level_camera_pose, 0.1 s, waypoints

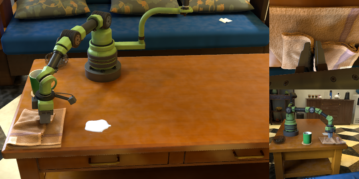R -335 826 1062, -13 99 -4, 28 0 -96, 8. Camera 866, 1 54 84, 100 -1 0
R416707516487599496528500404008

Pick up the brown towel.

R423706515494600499521500402006
